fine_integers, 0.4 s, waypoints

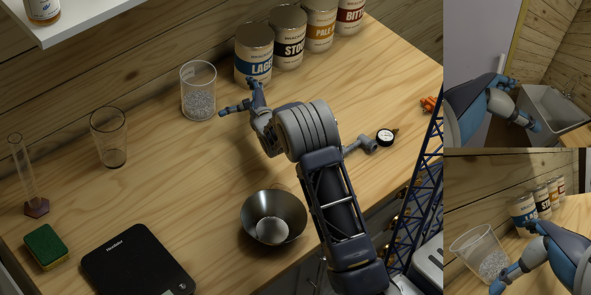R -21 -801 992, 32 -88 -34, -94 -35 0, 81, tips 12 -28 92, 18 106 93, 3 108 93, -11 107 91. L 624 4 1231, 4 -93 -37, -100 -3 -4, 81, tips 13 10 103, 18 -89 104, 3 -89 105, -11 -90 102. Camera 810 179 2310, -41 -50 -76, -78 62 1
-2097,-80117,99214,17595,-12250,12289,8060,1233,-2787,9235,1757,10636,9274,315,10758,9340,-1063,10720,9055,62388,397,123052,14963,-14940,10550,8060,1259,1026,10333,1775,-8897,10428,333,-8946,10526,-1057,-9014,10208

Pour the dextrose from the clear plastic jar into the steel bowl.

-410,-84348,96908,17519,-12386,12299,8060,1237,-2600,9403,1752,10550,9386,417,10617,9408,-1068,10573,9163,62402,408,123051,14957,-14942,10560,8060,1259,1026,10332,1776,-8897,10428,333,-8946,10526,-1057,-9014,10208
